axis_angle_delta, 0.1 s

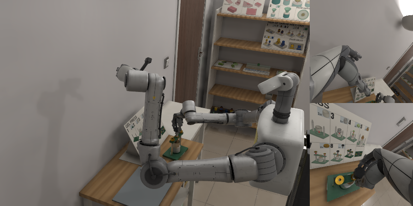R 638 -460 193, 1 2 -100, 67 -74 -1, 39, tips 14 23 134, 27 78 135, 7 78 135, -11 46 61. L 652 109 767, -4 -89 -45, -98 13 -15, 104, tips 9 10 133, 25 -112 135, 7 -113 135, -11 -113 131. Base. Camera 101 1242 1252, 34 -83 -44, -92 -39 3

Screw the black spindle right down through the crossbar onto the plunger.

right position: -0.1 0.0 -0.1; rotation: -0.06 0.04 -1.00 17.3; gripper: 2.4; thumb: 0.0 0.3 -0.1; index: -0.1 -0.1 -0.1; middle: 0.1 -0.2 -0.1; ring: 0.0 0.0 -0.1
left position: 0.0 0.0 0.0; rotation: -0.97 -0.21 -0.10 0.1
base: 0.0 0.0 0.0
